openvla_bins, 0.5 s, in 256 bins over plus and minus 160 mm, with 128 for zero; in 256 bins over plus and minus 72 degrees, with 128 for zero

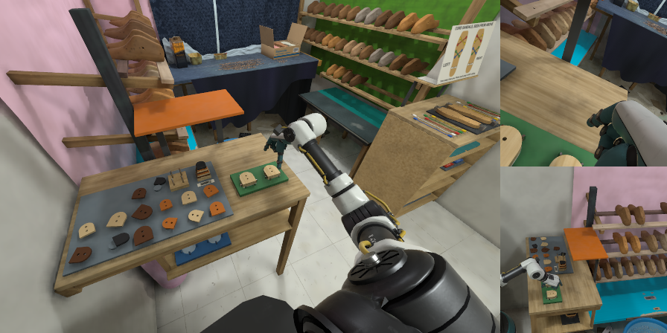R 88 -38 790, -24 77 59, -38 -63 67, 72, tips 15 -12 123, 15 105 124, 6 44 75, -10 41 66, -22 39 59. Base. Head -31 44. Camera 624, 0 -72 -69

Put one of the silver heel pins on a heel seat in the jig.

92 132 124 130 125 121 116 128 144 129 128 112 129 128 128 128 128 128 128 128 128 128 128 128 128 128 128
